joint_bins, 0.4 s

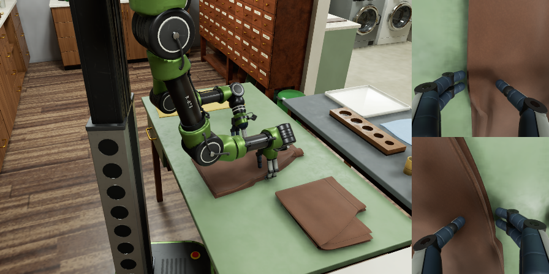R joints -28 11 74 45 -81 91, 442 72 826, -3 8 -100, 35 -93 -9, 54, tips 0 -36 145, 12 35 147, -12 35 147. L joints 30 -12 98 44 -96 80, 370 286 826, 2 -8 -100, 32 -94 9, 54, tips 0 36 146, 12 -35 147, -12 -35 146. Torso joints 733. Base. Camera 136 -1063 1687, 5 85 -52, 100 -6 0

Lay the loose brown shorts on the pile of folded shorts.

128 128 125 128 130 126 109 128 128 128 128 128 128 128 128 128 128 129 125 128 130 127 109 128 128 128 128 128 128 128 128 128 128 128 128 128
